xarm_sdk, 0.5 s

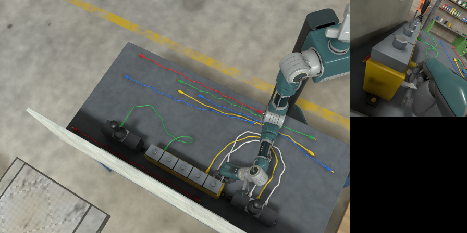R 330 -543 45, 2 -31 -95, -71 -68 20, 6, tips 16 32 105, 18 61 107, 6 45 62, -10 43 56, -22 42 51. Base. Camera 666 -712 1760, -39 2 -92, 25 96 -9
arm.set_servo_cartesian([330.0, -542.6, 44.9, 167.9, -13.5, -43.5])
arm.set_gripper_position(52)
arm.move_thumb(15.8, 32.4, 105.4)
arm.move_index(18.2, 61.1, 107.1)
arm.move_middle(6.3, 45.4, 62.3)
arm.move_ring(-10.2, 42.7, 55.9)
arm.move_little(-21.9, 41.7, 50.8)
base.move(0.0, 0.0, 0.0)

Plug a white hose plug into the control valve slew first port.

arm.set_servo_cartesian([316.5, -526.8, 43.7, 167.8, -15.5, -42.2])
arm.set_gripper_position(51)
arm.move_thumb(16.8, 32.2, 106.2)
arm.move_index(18.2, 62.3, 108.1)
arm.move_middle(6.3, 43.6, 71.8)
arm.move_ring(-10.1, 41.0, 61.7)
arm.move_little(-21.4, 39.6, 55.4)
base.move(0.1, -0.2, 0.0)
